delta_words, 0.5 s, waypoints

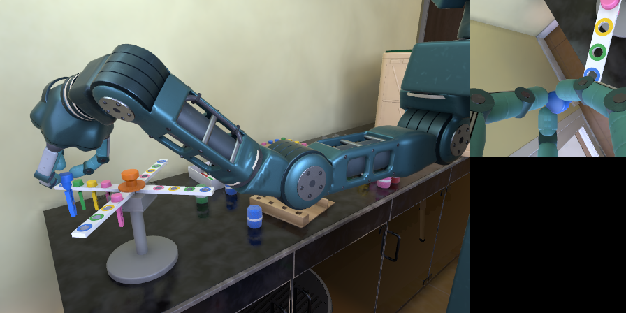R -278 161 444, -52 78 35, 64 63 -44, 13, tips 0 -9 147, 15 9 151, -16 9 151. Base. Camera 475, -1 32 95, 100 4 0

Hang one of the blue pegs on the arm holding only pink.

R right 1 down 30 away 18 tipaway 0 close 13t500502499i485491491m515491492 B500500500
